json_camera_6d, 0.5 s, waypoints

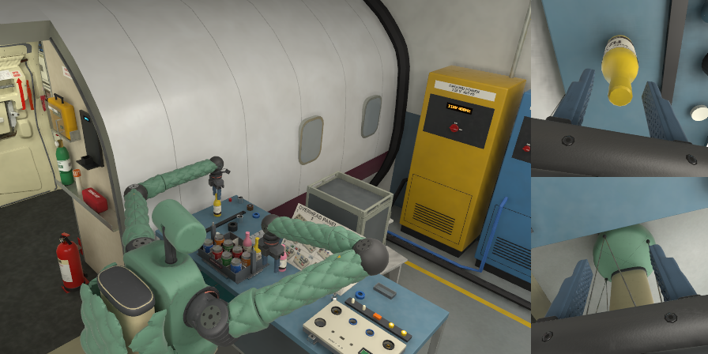R 21 380 1899, -3 89 46, 70 34 -62, 60. L -288 110 2628, -3 89 46, 50 41 -76, 50. Base. Camera 1447, 3 -89 -46
{"right": {"position": [0.021, 0.380, 1.899], "rotation": [0.709, -0.307, 0.635, 0.705, 0.341, -0.622], "gripper": 0.060}, "left": {"position": [-0.288, 0.110, 2.628], "rotation": [0.866, -0.206, 0.455, 0.499, 0.409, -0.764], "gripper": 0.050}, "base": [0.000, 0.000, 0.000]}

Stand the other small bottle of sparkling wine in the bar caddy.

{"right": {"position": [0.021, 0.380, 1.899], "rotation": [0.709, -0.306, 0.635, 0.705, 0.342, -0.622], "gripper": 0.060}, "left": {"position": [-0.288, 0.109, 2.628], "rotation": [0.866, -0.205, 0.455, 0.498, 0.407, -0.765], "gripper": 0.000}, "base": [0.000, 0.000, 0.000]}
